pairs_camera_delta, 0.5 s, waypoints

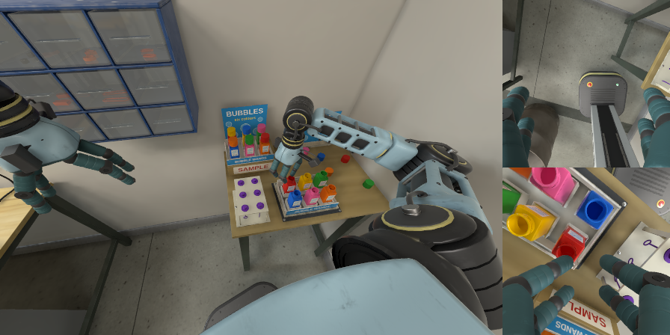R 113 20 566, 0 67 74, -70 53 -48, 26, tips 18 -21 131, 19 21 131, -19 22 131, -19 -21 131. L -306 33 315, 0 65 76, 89 -34 30, 112, tips 19 66 131, 19 -66 131, -19 -66 131, -19 66 131. Base. Camera 576, 0 -65 -76

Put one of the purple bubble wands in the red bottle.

R: position x=-113 y=-7 z=+22 rotation rx=+1.1 ry=+4.5 rz=+4.9 grip=+1 index index_x=+0 index_y=+0 index_z=+0 middle middle_x=+0 middle_y=+0 middle_z=+0 ring ring_x=+0 ring_y=+0 ring_z=+0 | L: position x=-1 y=+1 z=+0 rotation rx=+0.0 ry=+0.1 rz=-0.1 | base forward=+0 left=+0 turn_left=+0.0
